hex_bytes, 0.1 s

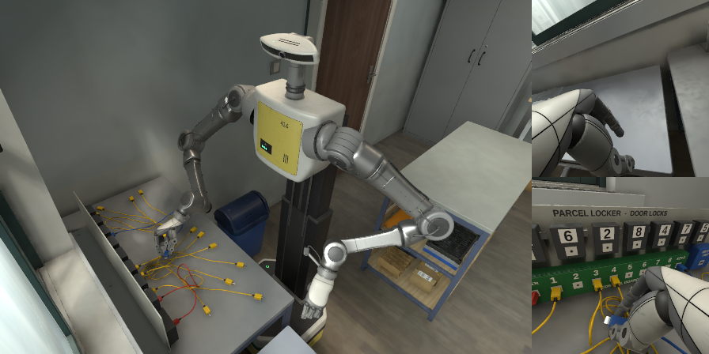R -358 1066 866, 5 86 -50, -100 1 -9, 4, tips 16 36 134, 18 64 135, 7 49 68, -11 46 60. L 181 1028 612, -17 98 5, 30 0 95, 18, tips 15 -27 135, 16 -75 136, 7 -47 80, -11 -43 72. Base. Camera 1146, 3 61 79, 100 -4 0

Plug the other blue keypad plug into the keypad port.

75F8E779A79880C8B0FFF8068127F98027ED7F3800800800800800800800800800800800800D42800800800800800800800800800800800800800800800
